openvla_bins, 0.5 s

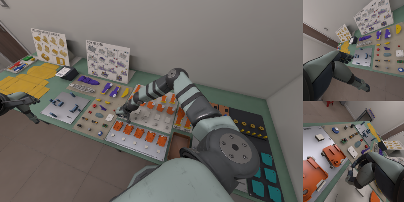R -201 112 788, 0 59 81, -96 -22 16, 5, tips 14 25 91, 15 50 92, 6 37 57, -8 35 51. L -425 35 415, 0 58 81, 52 69 -50, 81, tips 13 10 103, 18 -89 104, 3 -89 105, -11 -90 102. Base. Head -31 54. Camera 748, 0 -58 -81

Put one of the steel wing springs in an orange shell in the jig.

122 153 120 129 125 121 0 128 129 127 128 128 128 128 128 127 128 128 127 127 128 128 128 128 128 255 128 128 128 128 128 128 128 128 128 128 128 128 128 128 128 128 128
